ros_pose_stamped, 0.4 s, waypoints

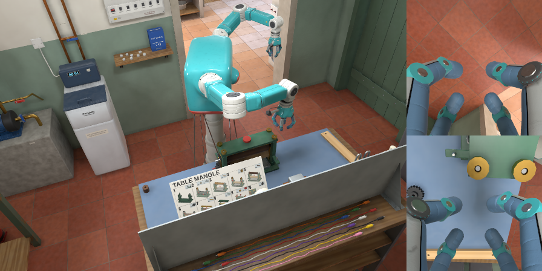R 376 -389 289, -1 -1 -100, 32 95 -1, 37, tips 0 -25 123, 25 0 123, 0 25 123, -25 0 123. L 394 374 264, 0 0 -100, -90 -44 0, 35, tips 0 24 123, 24 0 123, 0 -25 123, -24 0 123. Base. Camera 171 -1546 1292, -12 73 -67, 99 9 -8
right_pose: {position: {x: 0.3761, y: -0.3885, z: 0.2891}, orientation: {x: -0.163, y: -0.987, z: 0.005, w: 0.006}}
right_gripper: {position: 0.0369}
right_thumb: {thumb_x: 0.0000, thumb_y: -0.0249, thumb_z: 0.1226}
right_index: {index_x: 0.0254, index_y: 0.0000, index_z: 0.1232}
right_middle: {middle_x: 0.0000, middle_y: 0.0254, middle_z: 0.1231}
right_ring: {ring_x: -0.0252, ring_y: 0.0000, ring_z: 0.1227}
left_pose: {position: {x: 0.3943, y: 0.3743, z: 0.2643}, orientation: {x: -0.849, y: 0.528, z: 0.002, w: 0.002}}
left_gripper: {position: 0.0355}
left_thumb: {thumb_x: 0.0000, thumb_y: 0.0243, thumb_z: 0.1228}
left_index: {index_x: 0.0240, index_y: 0.0000, index_z: 0.1227}
left_middle: {middle_x: 0.0000, middle_y: -0.0245, middle_z: 0.1228}
left_ring: {ring_x: -0.0243, ring_y: 0.0000, ring_z: 0.1228}
base: {forward: 0.0000, left: 0.0000, turn_left: 0.000}

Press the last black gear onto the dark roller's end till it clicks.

right_pose: {position: {x: 0.3766, y: -0.3877, z: 0.2892}, orientation: {x: -0.163, y: -0.987, z: 0.006, w: 0.006}}
right_gripper: {position: 0.0371}
right_thumb: {thumb_x: 0.0000, thumb_y: -0.0251, thumb_z: 0.1227}
right_index: {index_x: 0.0251, index_y: 0.0000, index_z: 0.1234}
right_middle: {middle_x: 0.0000, middle_y: 0.0250, middle_z: 0.1227}
right_ring: {ring_x: -0.0255, ring_y: 0.0000, ring_z: 0.1228}
left_pose: {position: {x: 0.3953, y: 0.3751, z: 0.2634}, orientation: {x: -0.849, y: 0.529, z: 0.002, w: 0.001}}
left_gripper: {position: 0.0357}
left_thumb: {thumb_x: 0.0000, thumb_y: 0.0236, thumb_z: 0.1228}
left_index: {index_x: 0.0245, index_y: 0.0000, index_z: 0.1226}
left_middle: {middle_x: 0.0000, middle_y: -0.0247, middle_z: 0.1228}
left_ring: {ring_x: -0.0244, ring_y: 0.0000, ring_z: 0.1227}
base: {forward: 0.0050, left: -0.0061, turn_left: 0.174}
